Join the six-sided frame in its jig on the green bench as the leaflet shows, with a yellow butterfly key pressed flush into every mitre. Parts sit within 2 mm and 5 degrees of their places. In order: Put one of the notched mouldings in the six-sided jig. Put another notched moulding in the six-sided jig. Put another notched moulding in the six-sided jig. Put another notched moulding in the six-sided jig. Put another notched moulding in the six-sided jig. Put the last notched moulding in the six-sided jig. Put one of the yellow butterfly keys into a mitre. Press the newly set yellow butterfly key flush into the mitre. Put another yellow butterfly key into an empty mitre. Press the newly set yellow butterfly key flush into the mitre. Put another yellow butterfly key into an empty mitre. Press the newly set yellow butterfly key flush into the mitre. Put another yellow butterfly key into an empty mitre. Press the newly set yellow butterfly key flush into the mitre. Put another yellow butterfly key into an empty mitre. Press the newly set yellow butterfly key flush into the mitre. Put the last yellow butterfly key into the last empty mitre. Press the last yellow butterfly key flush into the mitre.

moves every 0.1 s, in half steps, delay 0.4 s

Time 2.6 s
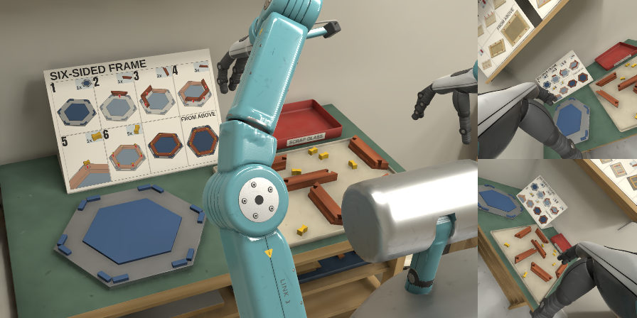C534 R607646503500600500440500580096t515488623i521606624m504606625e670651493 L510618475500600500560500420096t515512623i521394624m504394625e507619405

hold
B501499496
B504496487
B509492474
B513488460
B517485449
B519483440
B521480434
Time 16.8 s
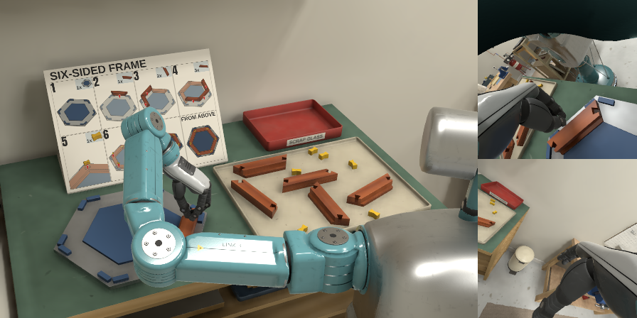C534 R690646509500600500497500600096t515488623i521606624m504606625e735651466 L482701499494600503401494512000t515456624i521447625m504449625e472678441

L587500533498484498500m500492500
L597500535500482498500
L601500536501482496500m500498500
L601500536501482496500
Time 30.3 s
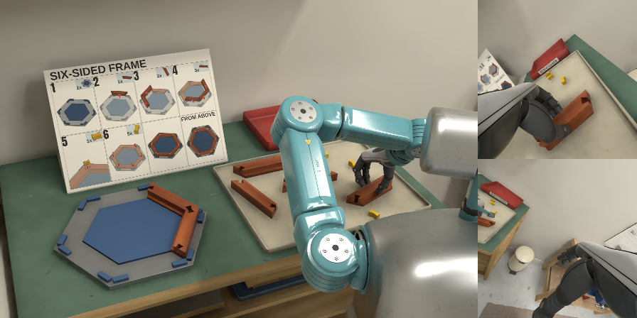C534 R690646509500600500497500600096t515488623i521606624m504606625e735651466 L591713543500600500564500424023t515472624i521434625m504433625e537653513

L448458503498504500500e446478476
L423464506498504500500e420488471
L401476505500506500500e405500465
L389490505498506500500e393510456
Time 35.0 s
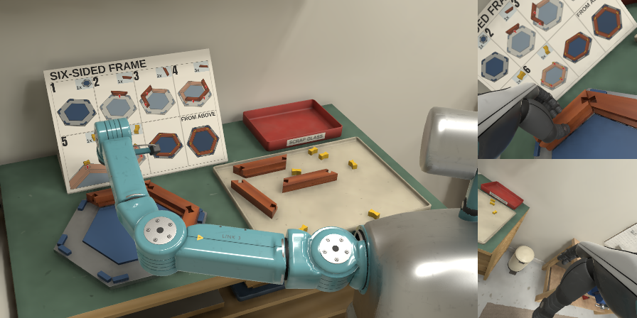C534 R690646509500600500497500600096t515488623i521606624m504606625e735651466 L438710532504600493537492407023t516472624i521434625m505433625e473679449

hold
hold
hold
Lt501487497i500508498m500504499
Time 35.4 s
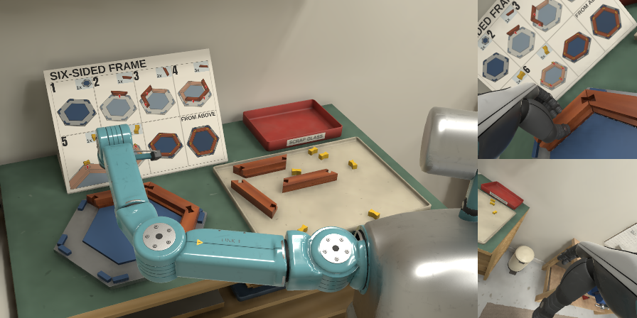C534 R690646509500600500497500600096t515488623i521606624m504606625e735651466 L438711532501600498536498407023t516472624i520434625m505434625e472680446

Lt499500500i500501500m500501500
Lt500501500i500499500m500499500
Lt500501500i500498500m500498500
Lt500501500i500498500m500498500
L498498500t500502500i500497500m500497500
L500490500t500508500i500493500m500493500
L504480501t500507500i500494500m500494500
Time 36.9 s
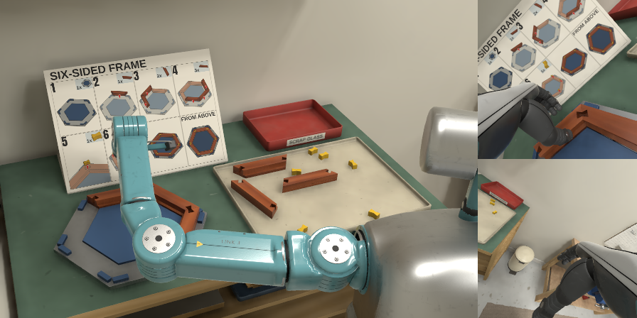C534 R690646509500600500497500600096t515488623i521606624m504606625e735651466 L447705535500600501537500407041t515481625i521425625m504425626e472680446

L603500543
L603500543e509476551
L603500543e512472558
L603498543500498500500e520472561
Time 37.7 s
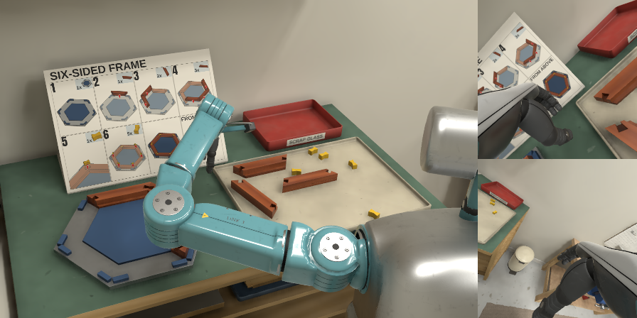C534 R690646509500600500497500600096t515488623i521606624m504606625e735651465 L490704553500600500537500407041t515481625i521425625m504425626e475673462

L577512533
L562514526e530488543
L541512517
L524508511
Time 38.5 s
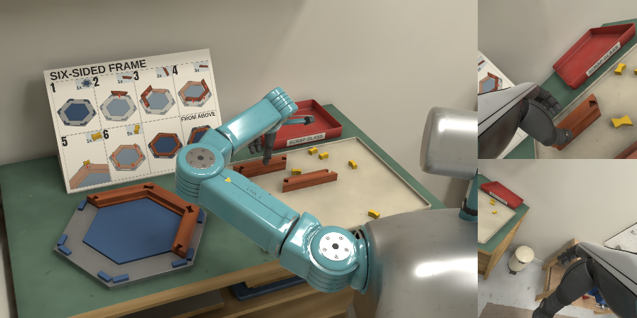C534 R690646509500600500497500600096t515488623i521606624m504606625e735651466 L523707567500600500538500407041t515481625i521425625m504425626e487666486

hold
L500510500500498500500
L500518500t500496500i500503500m500503500
L500524500t500494500i500505500m500506500
L500522500t500494500i500505500
L500518500t500494500i500505500m500506500
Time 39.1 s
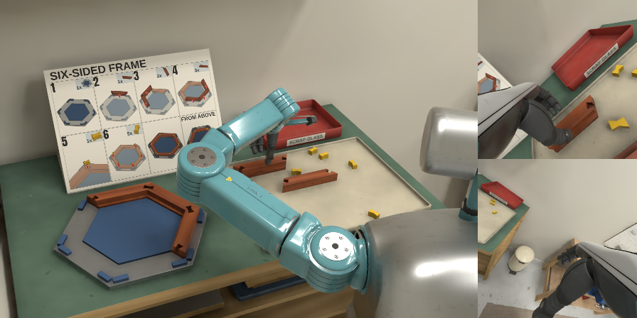C534 R690646509500600500497500600096t515488623i521606624m504606625e735651466 L524707568500600500538500407041t515481625i521425625m504425626e488666487

L500512500t500495500i500505500m500506500
Lt500495500i500505500m500506500
Lt500500499i501506500m500500499
Lt500493498i500504499m500503499
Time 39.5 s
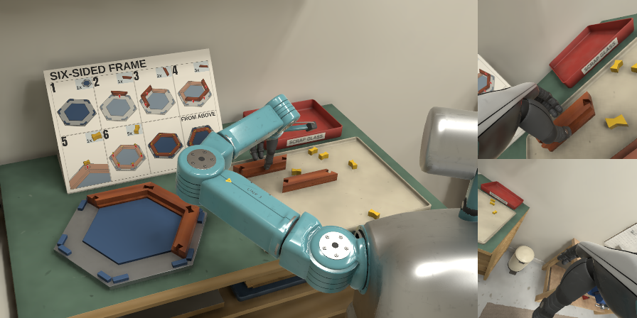C534 R690646509500600500497500600096t515488623i521606624m504606625e735651466 L524712568500600500539500408031t515476625i521430625m504431626e488668487

Lt501482495i500509497m500506497
Lt502473491i499514495m500509497
Lt503472491i499515495m500509497
Li499516495
L500496500m500510497
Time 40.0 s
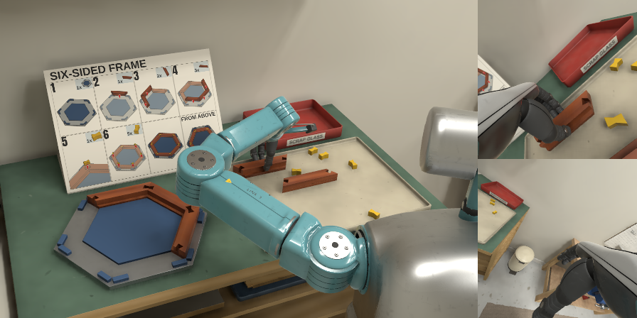C534 R690646509500600500497500600096t515488623i521606624m504606625e735651466 L524713568500600500539500408025t515474624i521434626m504433625e488668487

L500486500
L495474497500498500500
L485462493500496500500
L467456483498492500500
L447458470498486500500
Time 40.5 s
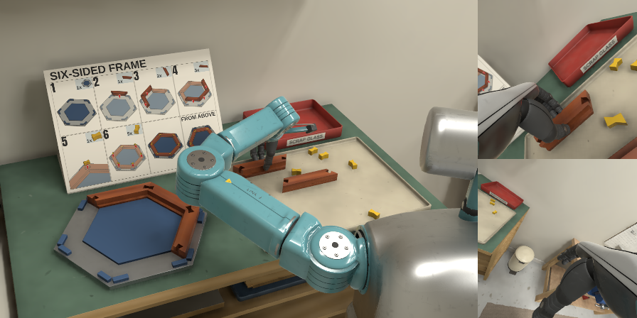C534 R690646509500600500497500600096t515488623i521606624m504606625e735651466 L524713568500600500539500408023t516472624i520434625m504434626e488668487

L429468460498480500500e471494455
L414484453498476500500e467504446
L407494449498474500500e466514439
L403500446498472500500e470520440
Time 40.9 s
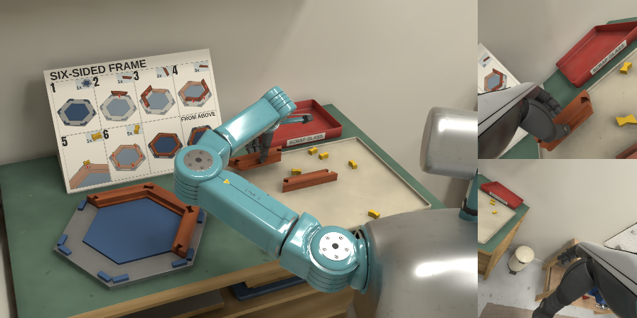C534 R690646509500600500497500600096t515488623i521606624m504606625e735651466 L519705565500600499543499410023t516472624i520434625m504434626e487666485

L405500447498472500500e474520441
L405500447498474500500e479520444
L405498449498474500500t501474491i500516494
L405500447498474500500
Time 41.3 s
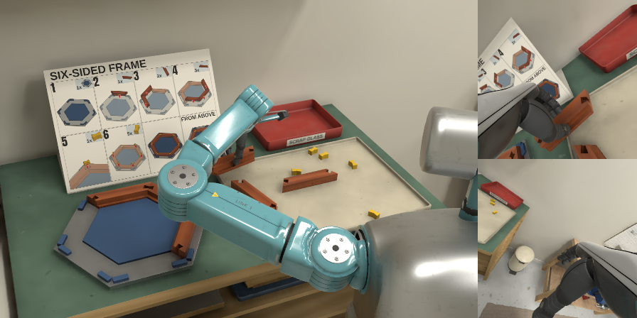C534 R690646509500600500497500600096t515488623i521606624m504606625e735651466 L499702553501600499560498420023t516472624i520434625m504434626e479668471

L405500447498474500500
L405500447498472500500
L405500449498472498500
L405500449498474500500
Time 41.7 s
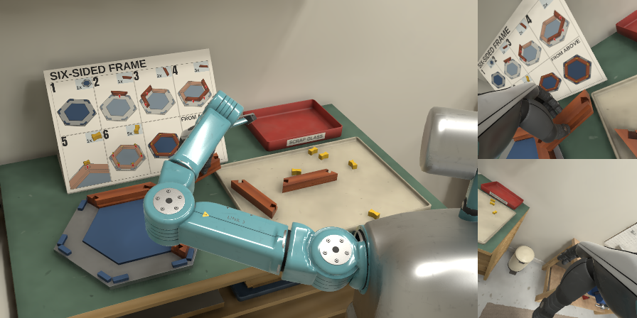C534 R690646509500600500497500600096t515488623i521606624m504606625e735651466 L481702544502600498573497431023t516472624i521434625m504434626e475672462

L405500447498474500500
L405500447498474500500
L405500447500472500500
L405500447500472500500
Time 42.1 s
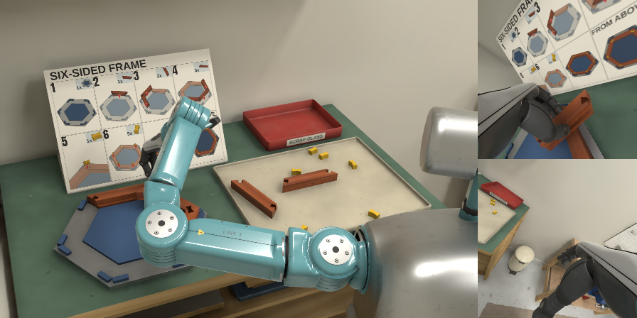C534 R690646509500600500497500600096t515488623i521606624m504606625e735651466 L461702532504600498585495447023t515472624i521434625m504434626e473676452

L407502447498474500500
L410504452498476500500
L421508457500478500500
L436510464500482500500
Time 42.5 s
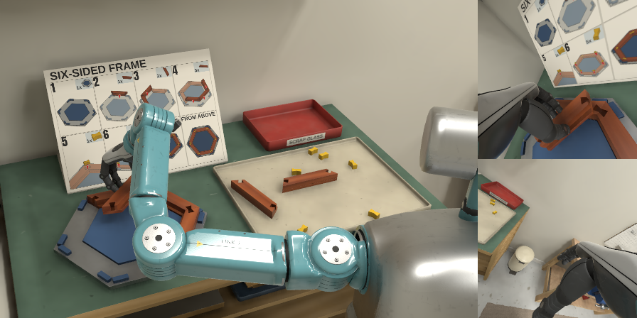C534 R690646509500600500497500600096t515488623i521606624m504606625e735651466 L441702521506600498593494465023t515472624i521434625m504434626e472679446

L454510474500486502500
L470510485500492502500
L483506492500496500500
hold
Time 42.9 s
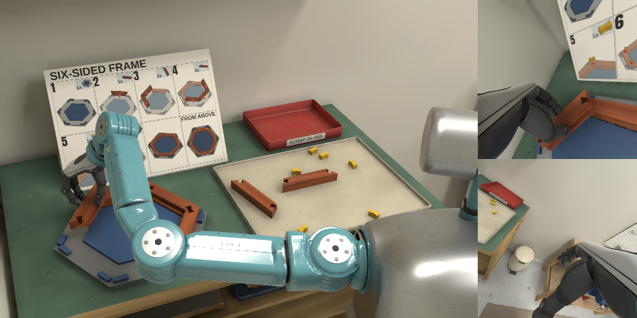C534 R690646509500600500497500600096t515488623i521606624m504606625e735651466 L423703511508600499598492481023t515472624i521434625m504434626e472680445

hold
hold
L500500500
hold
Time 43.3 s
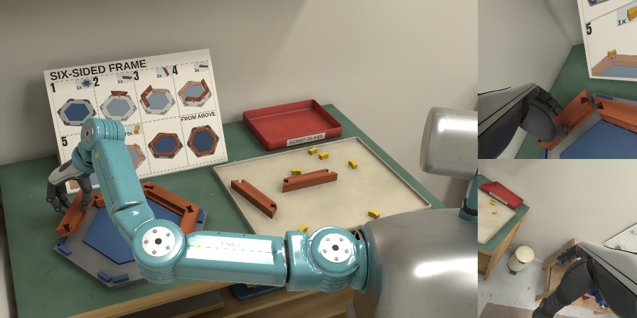C534 R690646509500600500497500600096t515488623i521606624m504606625e735651466 L417705508508600499599492486023t515472624i521434625m504434626e472680445

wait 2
L502508500498500500500
L504516499494500499500
L508518500
L512514501
L510512500
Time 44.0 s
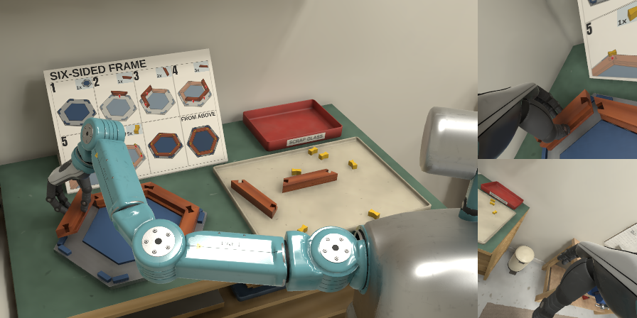C534 R690646509500600500497500600096t515488623i521606624m504606625e735651466 L417705508507600499599492486023t515472624i521434625m504434626e472680445

L504512501
L498510502
L495508503
L498506502501500506500
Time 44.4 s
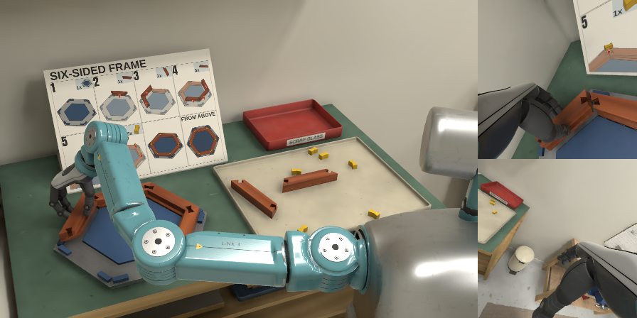C534 R690646509500600500497500600096t515488623i521606624m504606625e735651466 L419708508508600496599492487023t515472624i521434625m504434626e472680444

L502506500502500511500
L504506499502500511500
L504506499502500509500
hold
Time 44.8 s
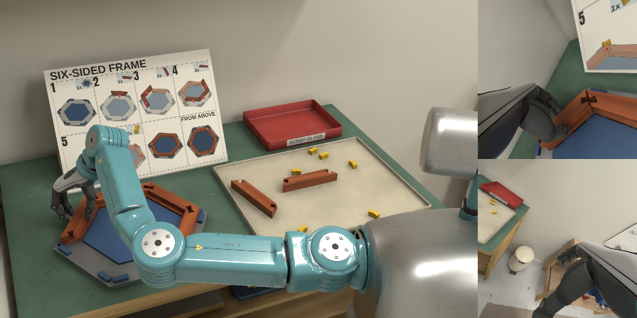C534 R690646509500600500497500600096t515488623i521606624m504606625e735651466 L419710508508600496599491487023t515472624i521434625m504434626e472680444

L502502500
hold
hold
L500500500t501486496i499508498m500505498
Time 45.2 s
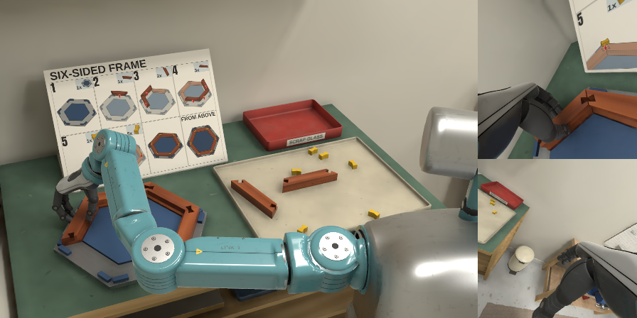C534 R690646509500600500497500600096t515488623i521606624m504606625e735651466 L419712508501600497599499487023t515472624i521434625m504434626e472682441

Lt500501500i500501500m500501500
Li500499500m500499500
Lt500501500i500498500m500498500
Lt500501500i500498500m500498500
L500498500t500502500i500497500m500497500
L500492500t500508500i500492500m500493500
L504482501t500502500i500498500m500498500
L517472506500504500500t500502500i500499500m500498500
L536466512500508500500
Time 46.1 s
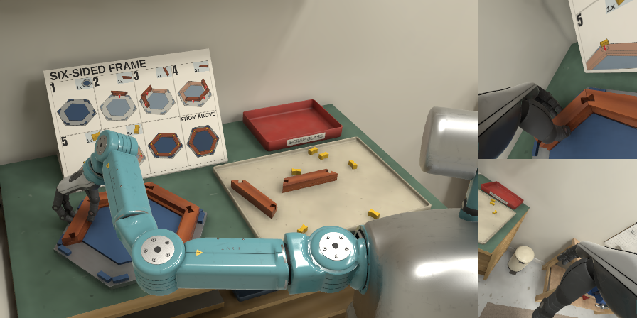C534 R690646509500600500497500600096t515488623i521606624m504606625e735651466 L420712508500600498599499487028t515475625i521432625m504432626e472682440

L561470521500514500500m500500499
L580480527500518500500
L595492533500522500500
L603498534500524500500
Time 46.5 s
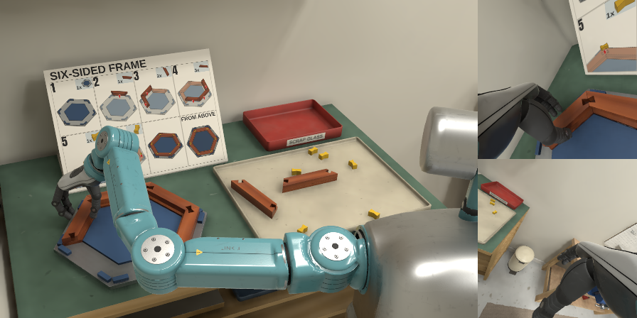C534 R690646509500600500497500600096t515488623i521606624m504606625e735651466 L421708508500600498599499486036t515479625i521428625m504428626e472681441

L605500535500524498500
L605500535500524498500
L607502535500524498500
L607502535500524498500
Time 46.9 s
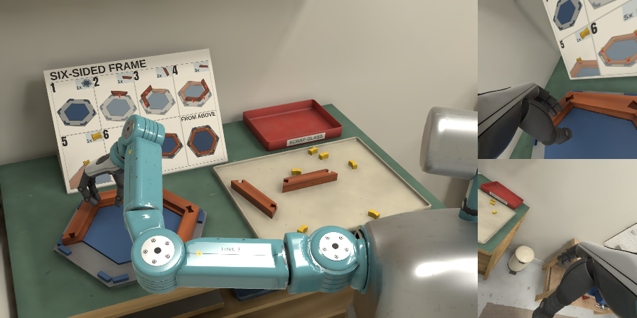C534 R690646509500600500497500600096t515488623i521606624m504606625e735651466 L437704514499600498596500473036t515479625i521428625m504428625e472681440

L607500537500524498500
L607500537500524498500
L605500535498524498500
L605500535498524498500e507482553
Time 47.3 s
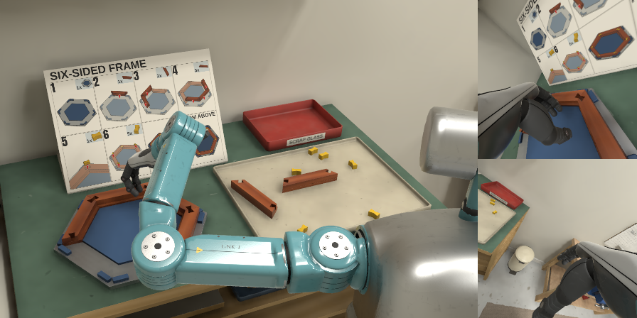C534 R690646509500600500497500600096t515488623i521606624m504606625e735651466 L462704522499600499589500455036t515479625i521428625m504428625e472680444

Re500500498 L605500537500524498500e511476555
L607500535500526498500e514474558
L605500535500524498500e519476563
L605500535500524498500e523476566
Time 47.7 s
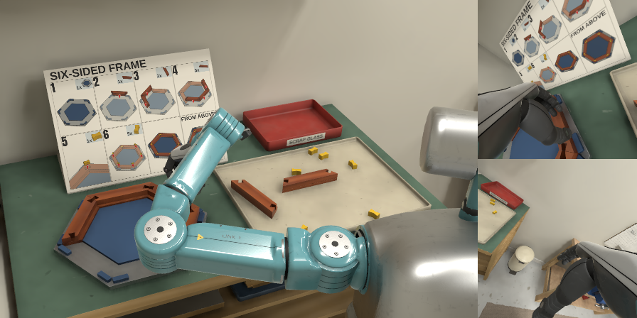C534 R690646509500600500497500600096t515488623i521606624m504606625e735651466 L481704529499600499581500442036t515479625i521428625m504428625e473678451

L605500535502524498500e530476570
L605500537502524500500e534476571
L605502537500524500500
L605502535500524498500
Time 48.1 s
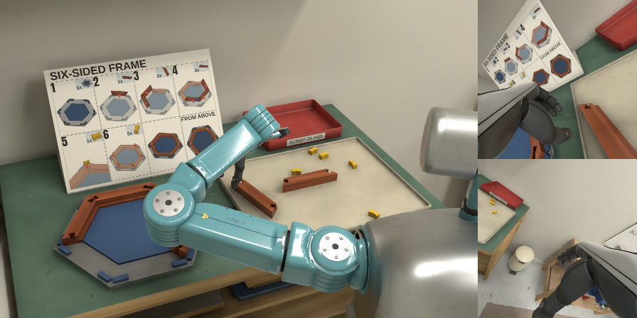C534 R690646509500600500497500600096t515488623i521606624m504606625e735651465 L504704537499600499570500428036t515479625i521428625m504428625e476673464

L601504534500524498500
L593508532500522498500
L578512527500518498500e541492548
L563514520500514498500e535492536
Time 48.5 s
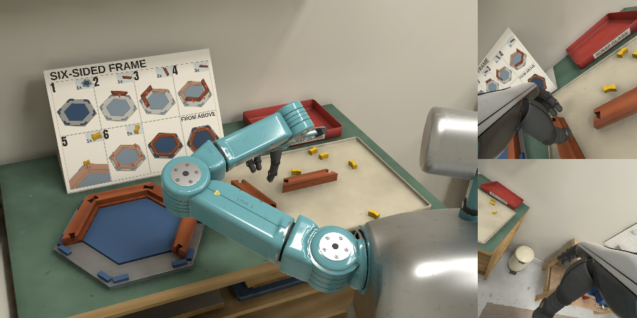C534 R690646509500600500497500600096t515488623i521606624m504606625e735651465 L526704544499600499556500417036t515479625i521428625m504428625e483668480

L542512513502510498500
L525510507502506500500
L511506504500504500500
hold
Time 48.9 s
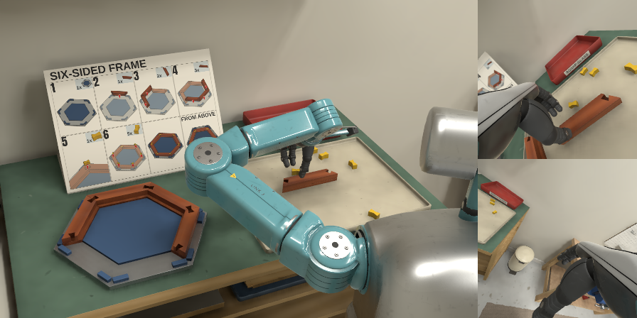C534 R690646509500600500497500600096t515488623i521606624m504606625e735651465 L546705551500600499543500409036t515479625i521428625m504428625e493665493

L500500500
hold
hold
hold
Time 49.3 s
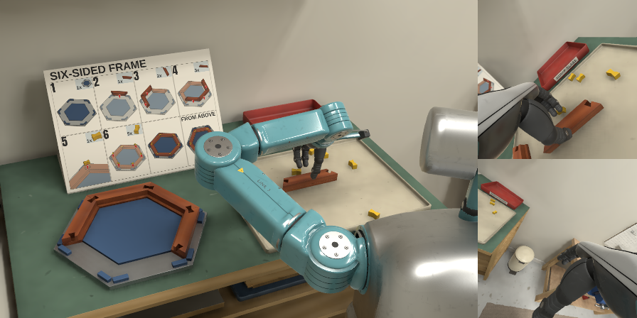C534 R690646509500600500497500600096t515488623i521606624m504606625e735651465 L552707553500600500538500407036t515479625i521428625m504428625e496665496

L500508500
L498518500t500496500i500503500m500502500
L498524500t500494500i500505500m500504500
L500522498t500494500m500504500
L500516500t500495500i500505500m500504500
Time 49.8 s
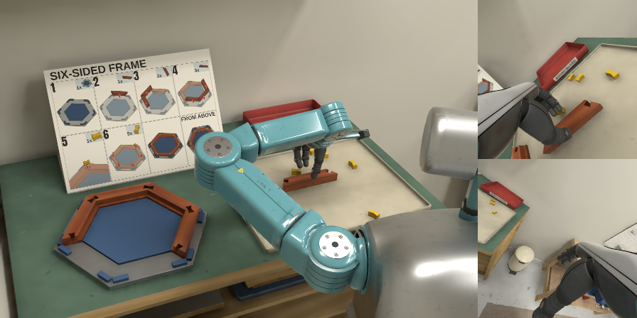C534 R690646509500600500497500600096t515488623i521606624m504606625e735651465 L552708553500600500537500407036t515479625i521428625m504428625e496665496

L500512500t500500499i500505500m500504500
Li501500500m500504500
Lt500493499i500503499m500501500
Lt501482496i500509497m500502499
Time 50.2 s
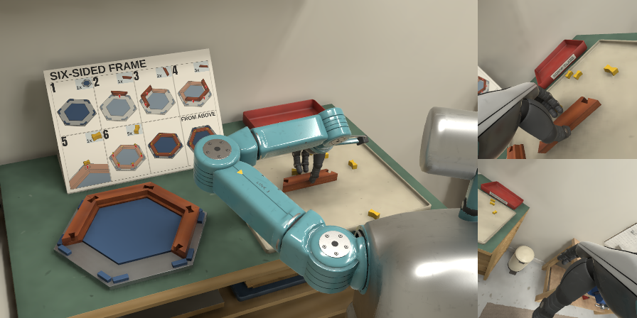C534 R690646509500600500497500600096t515488623i521606624m504606625e735651465 L552712553500600500537500407027t515474625i521432625m504432625e496668496

Lt502473492i499515495m501505497
Lt503473491i499517495m501508497
Li499517494
hold
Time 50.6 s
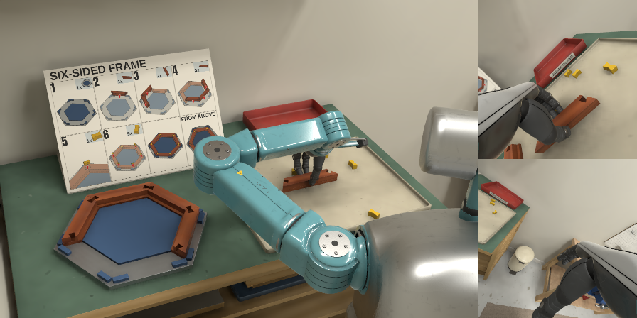C534 R690646509500600500497500600096t515488623i521606624m504606625e735651465 L552713553500600500537500407026t515475624i521434625m504434625e496668497

L500496502
L500486500
L495472497
L484460490500502500500
L465458480502508500500
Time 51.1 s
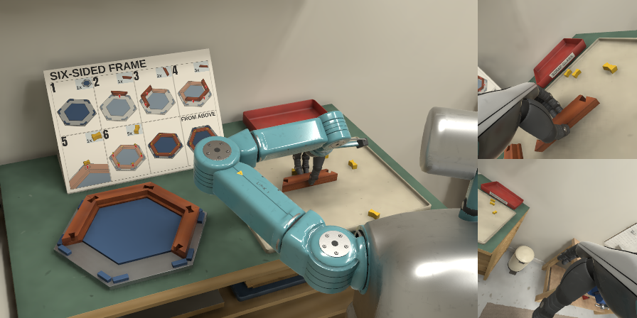C534 R690646509500600500497500600096t515488623i521606624m504606625e735651465 L552713553500600500537500407023t515472624i521434625m504433625e496668497

L446460466502514500500
L426470453500518500500
L409484446500522500500e427518392
L402494440500524500500
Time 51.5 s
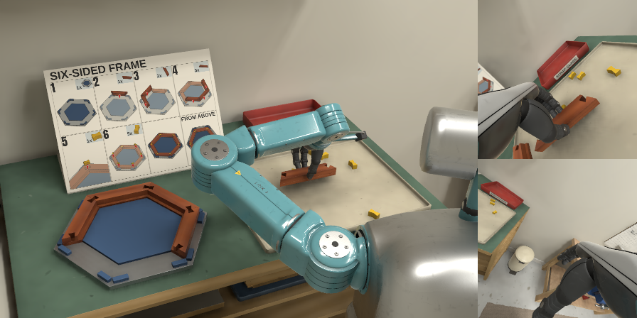C534 R690646509500600500497500600096t515488623i521606624m504606625e735651465 L550707552500600500536500407023t515472624i521434625m504433625e495666495

L400498440502524500500
L400498440502524500500
L400500440500526500500
L400500440500526500500
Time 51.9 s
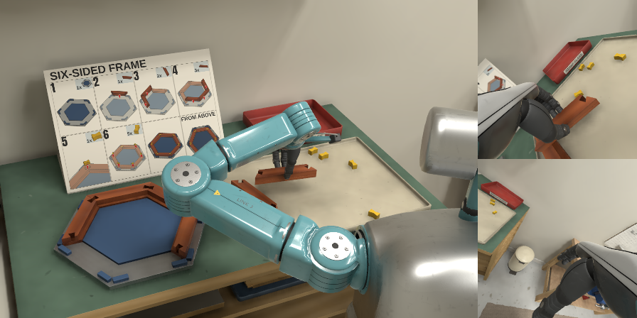C534 R690646509500600500497500600096t515488623i521606624m504606625e735651465 L533702542500600501523501403023t515472624i521434625m504433625e482668478

L400500440502524500500
L400500440502524502500
L400500440500524502500e509536420
L400500440500524500500e513536437
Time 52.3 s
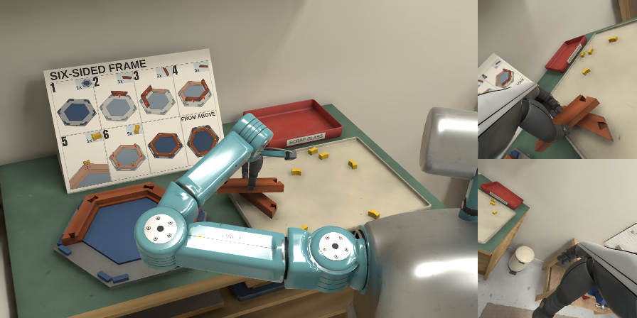C534 R690646509500600500497500600096t515488623i521606624m504606625e735651465 L512702529500600502504502400023t515472624i521434625m504433625e473677451

L402500440500526500500e512530452
L402502440500526500500e512522464
L400500440502524502500e507512475
L400500440502524502500e505508487
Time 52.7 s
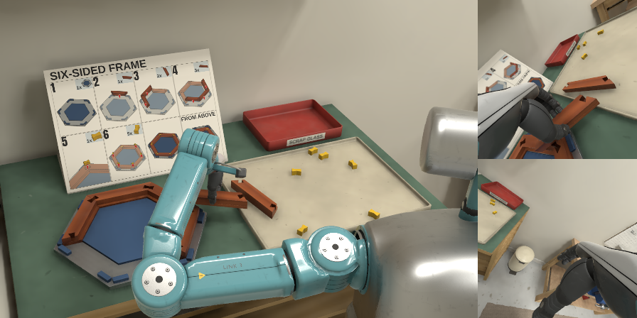C534 R690646509500600500497500600096t515488623i521606624m504606625e735651465 L491702516501600504487504401023t515472624i521434625m504433625e474685429

L400500440500526502500e500502502
L400498442500526500500e495494513
L400498442500524500500t504474491m500508497e491486523
L402502442500524502500e487480532
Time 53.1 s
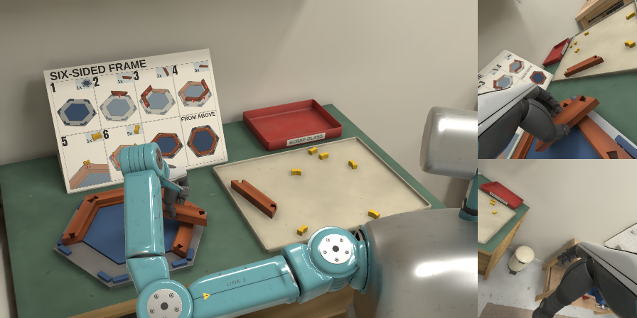C534 R690646509500600500497500600096t515488623i521606624m504606625e735651465 L471702503502600505469505405023t515472624i521434625m504433625e477690420

L407504445500524502500
L418508452500520502500
L433510461498516502500
L451510471498512502500
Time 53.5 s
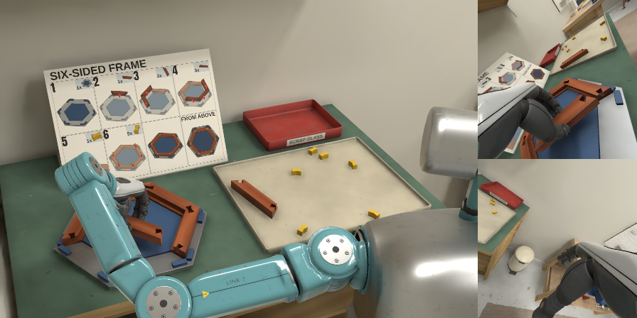C534 R690646509500600500497500600096t515488623i521606624m504606625e735651465 L450702490504600506453507412023t515472624i521434625m504433625e476690422

L469508483497508503500
L483506492497506503500
L492502498
hold
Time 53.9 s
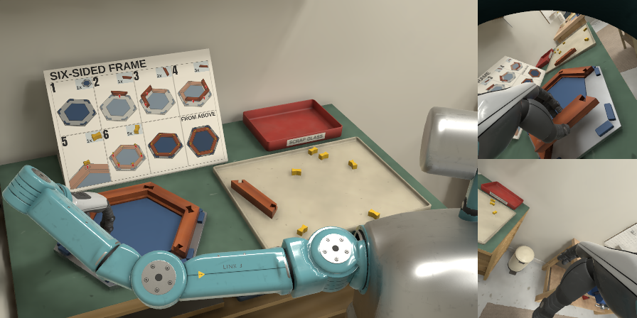C534 R690646509500600500497500600096t515488623i521606624m504606625e735651465 L434704480505600507441509420023t515472624i521434625m504434625e473684432

hold
hold
hold
hold
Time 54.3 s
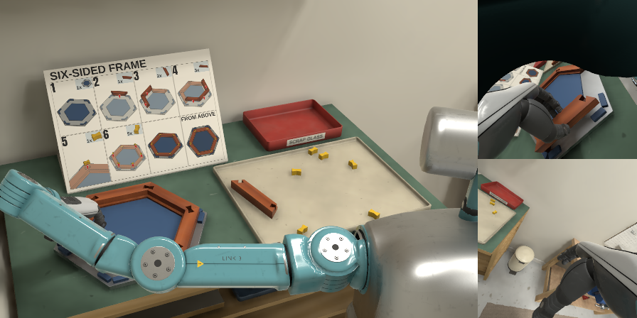C534 R690646509500600500497500600096t515488623i521606624m504606625e735651465 L431705478504600506438507422023t515472624i521434625m504434625e473680437

hold
L500508500498500500500
L498516500
L501518504
L504516509500500498500
L505514507
L501512504
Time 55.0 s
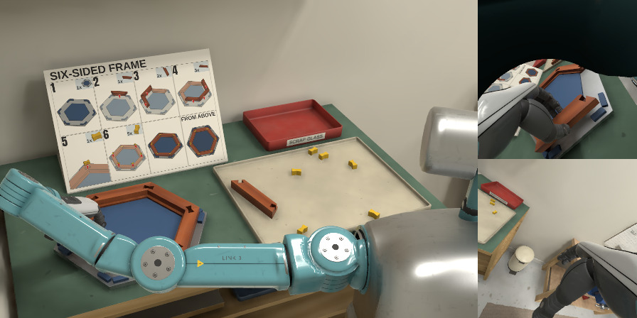C534 R690646509500600500497500600096t515488623i521606624m504606625e735651465 L431705478504600505438507422023t515472624i521434625m504434625e473680437

L498510500
L497506497500500502500
L498506500495500503500
L502508502492500507500
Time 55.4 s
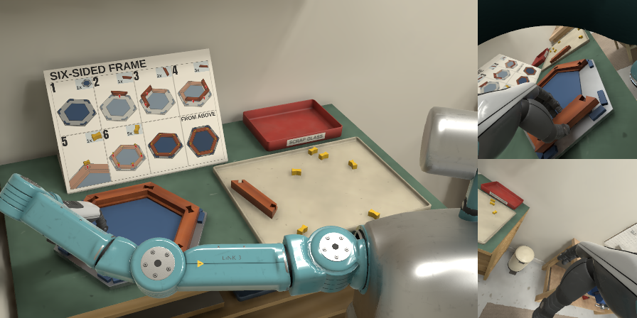C534 R690646509500600500497500600096t515488623i521606624m504606625e735651465 L431709479505600505438507422023t515472624i521434625m504434625e473681436

L502508502492500507500
L502504502493500505500
L502502500495500503500
hold
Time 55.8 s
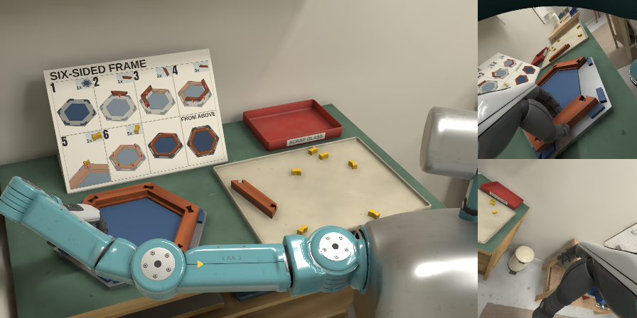C534 R690646509500600500497500600096t515488623i521606624m504606625e735651465 L431710479504600504438505422023t516472624i521434625m504433625e473682436

hold
hold
Lt503481494i500513496m500506497
L500500502t501493498i500504499m500502499
